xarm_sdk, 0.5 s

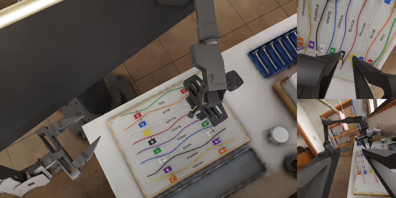R 373 -92 1014, -3 100 -4, 100 3 -8, 66. L 495 193 882, 0 -6 -100, -99 11 -1, 24. Camera 578 -54 1692, -24 18 -95, 63 78 -1
right.set_servo_cartesian([372.9, -91.6, 1013.6, -114.3, -84.7, 26.3])
right.set_gripper_position(850)
left.set_servo_cartesian([495.4, 192.5, 882.0, -179.5, -3.7, -96.1])
left.set_gripper_position(314)

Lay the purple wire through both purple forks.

right.set_servo_cartesian([372.9, -91.6, 1013.6, -115.5, -84.7, 27.4])
left.set_servo_cartesian([503.3, 179.8, 850.0, -180.2, -0.2, -98.8])
left.set_gripper_position(276)
